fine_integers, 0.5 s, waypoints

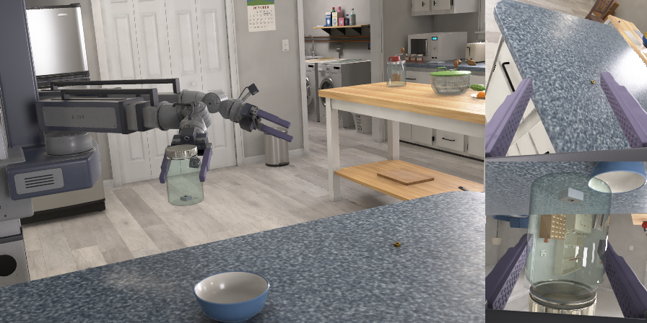R 227 -723 1133, -45 -80 -41, 87 -49 0, 77. L 619 -460 1144, 63 -69 -36, -41 -69 60, 80. Camera -114 -1927 1451, 36 90 -23, 92 -39 -7
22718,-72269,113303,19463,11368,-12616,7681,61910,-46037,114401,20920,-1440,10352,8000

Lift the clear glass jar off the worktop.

22806,-73344,107489,18644,18781,-11591,6696,58492,-51301,111119,21686,-209,6599,8000
